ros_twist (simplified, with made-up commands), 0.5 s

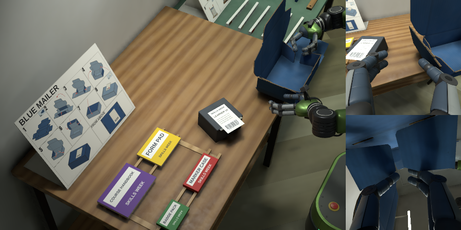R 518 -70 81, -3 99 -11, -99 -1 17, 17, tips 0 -17 145, 12 18 147, -12 16 146. L 463 264 121, 89 -19 -42, -27 -95 -15, 66, tips 0 42 146, 12 -41 147, -12 -41 147. Base. Camera 159 1466 1444, 34 -55 -76, -85 -53 0

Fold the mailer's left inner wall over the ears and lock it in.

right_twist: {linear: {x: 0.005, y: 0.000, z: 0.049}, angular: {x: 0.01, y: -0.07, z: -0.03}}
right_gripper: {position: 0.018}
right_thumb: {thumb_x: 0.000, thumb_y: -0.002, thumb_z: 0.001}
right_index: {index_x: 0.000, index_y: 0.000, index_z: 0.000}
right_middle: {middle_x: 0.000, middle_y: 0.003, middle_z: 0.002}
left_twist: {linear: {x: 0.000, y: 0.000, z: 0.000}, angular: {x: 0.00, y: 0.00, z: 0.00}}
left_gripper: {position: 0.066}
left_thumb: {thumb_x: 0.000, thumb_y: 0.000, thumb_z: 0.000}
left_index: {index_x: 0.000, index_y: 0.000, index_z: 0.000}
left_middle: {middle_x: 0.000, middle_y: 0.000, middle_z: 0.000}
cmd_vel: {linear: {x: 0.000, y: 0.000}, angular: {z: 0.000}}
